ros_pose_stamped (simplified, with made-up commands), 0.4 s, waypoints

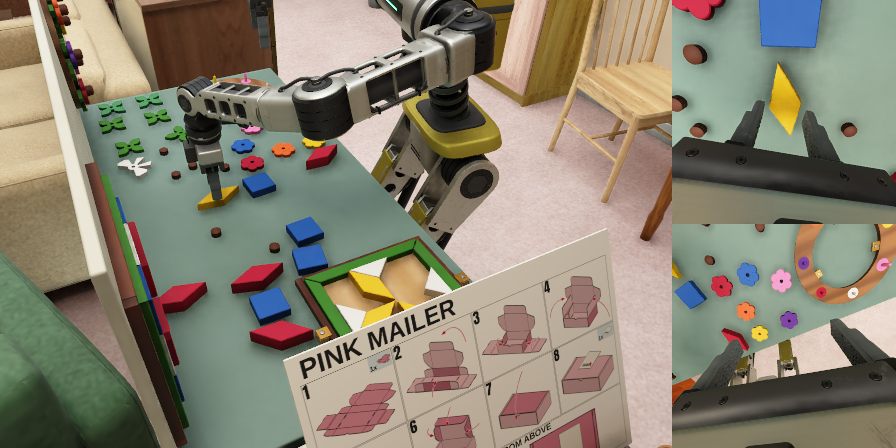R 360 -180 251, 0 0 -100, 0 -100 0, 110. L 520 96 42, -1 0 -100, -6 100 0, 48. Base. Camera 516 1053 731, -20 -73 -65, -96 26 0
right_pose: {position: {x: 0.3595, y: -0.1798, z: 0.2511}, orientation: {x: -1.000, y: 0.000, z: 0.000, w: 0.000}}
right_gripper: {position: 0.1100}
left_pose: {position: {x: 0.5198, y: 0.0961, z: 0.0416}, orientation: {x: 0.032, y: -0.999, z: 0.001, w: 0.003}}
left_gripper: {position: 0.0482}
base: {forward: 0.0000, left: 0.0000, turn_left: 0.000}

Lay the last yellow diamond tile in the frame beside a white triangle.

left_pose: {position: {x: 0.5189, y: 0.0968, z: 0.0265}, orientation: {x: 0.028, y: -1.000, z: 0.001, w: 0.003}}
